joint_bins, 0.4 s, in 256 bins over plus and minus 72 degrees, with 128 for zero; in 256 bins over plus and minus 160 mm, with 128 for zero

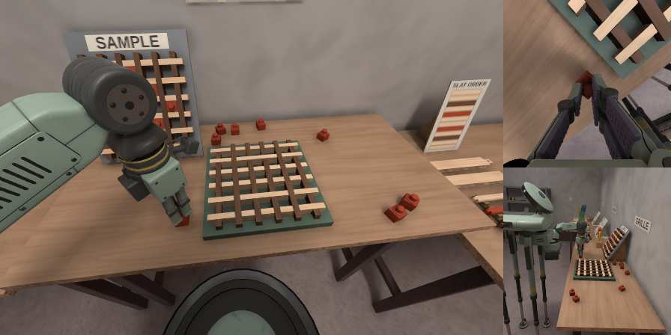R joints -101 105 53 136 53 103 1, 456 118 70, 0 0 -100, -71 -70 0, 13. Torso joints 506. Base. Head -7 47. Camera 235 -10 415, 68 -8 -73, -12 -99 0

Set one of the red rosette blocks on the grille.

153 140 131 112 125 127 124 14 128 128 128 128 128 128
